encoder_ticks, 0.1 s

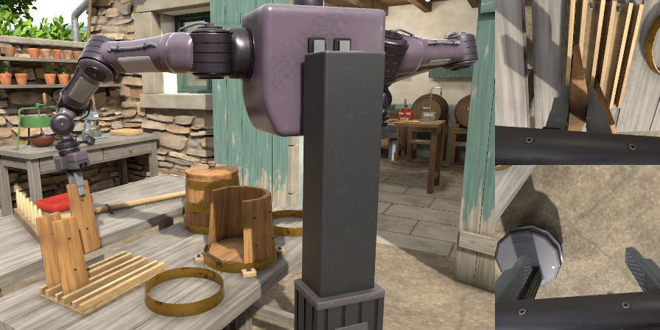R joints 117 82 -130 101 -76 2 -69, 404 -455 323, 0 1 -100, -5 -100 -1, 110. L joints 93 52 -132 44 -67 36 -146, 493 552 273, -8 -13 -99, -77 -62 15, 16. Torso joints 919. Base. Camera -846 451 594, 93 -31 -19, -32 -95 -1
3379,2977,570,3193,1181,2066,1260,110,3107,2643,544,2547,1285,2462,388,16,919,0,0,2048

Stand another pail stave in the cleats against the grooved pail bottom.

3379,2978,570,3193,1181,2066,1259,110,3148,2699,594,2700,1269,2364,455,0,919,0,0,2048
